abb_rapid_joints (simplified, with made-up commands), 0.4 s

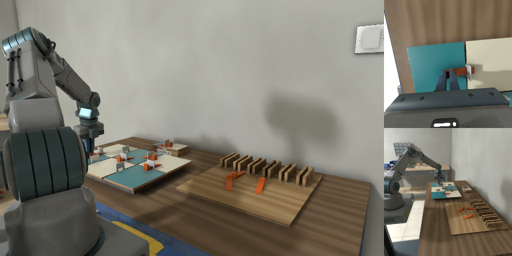R joints -71 52 -34 79 -137 -51 114, 450 516 884, 3 20 -98, 100 -1 3, 7. Torso joints 504. Base. Camera -132 -457 1202, 78 59 -21, 60 -80 -2
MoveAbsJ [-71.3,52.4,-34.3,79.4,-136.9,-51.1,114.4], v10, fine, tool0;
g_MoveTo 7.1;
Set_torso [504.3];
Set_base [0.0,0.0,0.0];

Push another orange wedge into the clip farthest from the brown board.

MoveAbsJ [-68.6,55.3,-34.0,75.2,-136.4,-52.6,113.9], v50, fine, tool0;
g_MoveTo 0.1;
Set_base [-0.2,0.0,0.1];
